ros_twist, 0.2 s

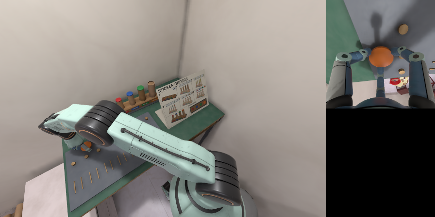R 503 424 39, 1 1 -100, -75 66 0, 51, tips 0 -32 146, 29 17 146, -30 17 146. Base. Camera 34 168 700, 53 -35 -77, -56 -83 0

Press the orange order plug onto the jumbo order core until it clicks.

twist: {linear: {x: 0.041, y: -0.139, z: 0.141}, angular: {x: 0.00, y: -0.01, z: -0.30}}
gripper: {position: 0.036}
thumb: {thumb_x: 0.000, thumb_y: 0.000, thumb_z: 0.000}
index: {index_x: 0.000, index_y: 0.000, index_z: 0.000}
middle: {middle_x: 0.000, middle_y: 0.000, middle_z: 0.000}
cmd_vel: {linear: {x: 0.000, y: 0.000}, angular: {z: 0.00}}
